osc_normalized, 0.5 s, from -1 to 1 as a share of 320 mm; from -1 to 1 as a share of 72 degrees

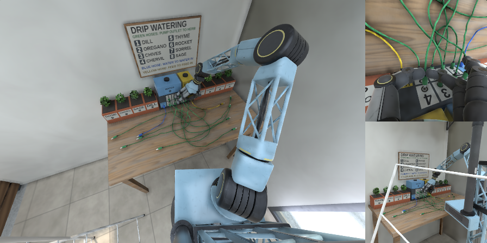R 759 143 895, -2 36 -93, -32 88 35, 0, tips 0 -15 158, 30 94 177, 0 8 160, -30 94 177. Base. Head -2 54. Camera 14 201 1605, 59 -2 -81, -3 -100 0

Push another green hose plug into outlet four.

[0.033, 0.013, 0.008, 0.003, -0.017, 0.014, 1.00, 0.000, 0.000, 0.000, 0.000, 0.000, 0.000, 0.000, 0.000, 0.000, 0.000, 0.000, 0.000, 0.000, 0.000, 0.000, 0.000, 0.000]
